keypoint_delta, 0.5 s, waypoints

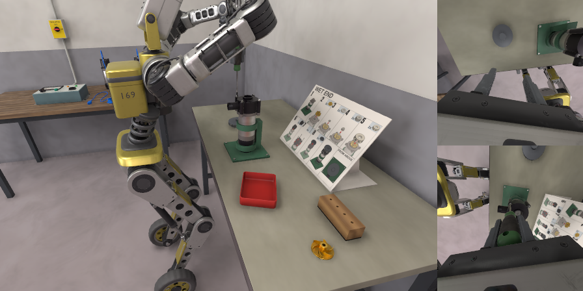R 70 165 977, 0 100 0, 84 0 55, 33. L 36 197 1194, 0 100 0, -14 0 -99, 58. Base. Camera 565, -1 49 87, 100 2 0

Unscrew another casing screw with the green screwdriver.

R501492500529500488467500512 L500500499500500501500500501 B500500500
